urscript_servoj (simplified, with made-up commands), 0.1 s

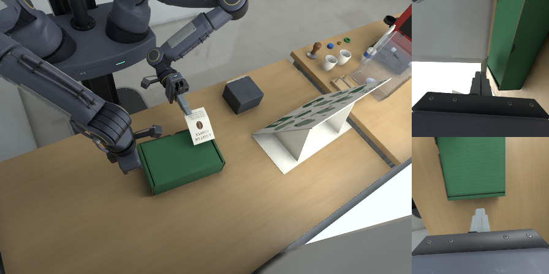R joints 1 60 27 65 -39 66 -50, 602 -62 132, 2 13 -99, 99 -13 0, 0. L joints 37 69 34 132 -14 -88 -146, 513 161 139, 99 -2 -14, -14 2 -99, 0. Torso joints 509. Base. Camera 912 -126 817, -37 37 -85, 51 85 15
right: servoj([0.0101, 1.0519, 0.4655, 1.1322, -0.6850, 1.1461, -0.8708])
right: rq_move(255)
left: servoj([0.6457, 1.2024, 0.5970, 2.3030, -0.2430, -1.5409, -2.5497])
left: rq_move(254)
set_torso([0.509])
set_base([0.000, 0.000, 0.0000])

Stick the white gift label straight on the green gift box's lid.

left: servoj([0.5070, 1.2888, 0.6535, 2.2010, -0.1426, -1.5645, -2.6020])
left: rq_move(255)
